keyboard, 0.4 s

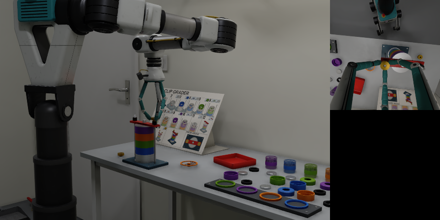R -43 280 1718, 0 100 0, -32 0 95, 25, tips 0 -19 199, 16 9 199, -16 9 199. Base. Camera 1283, 0 14 99, 100 1 0

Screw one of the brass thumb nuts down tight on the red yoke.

> e47 x15 thumb 0 1 -1 middle 0 -1 -1
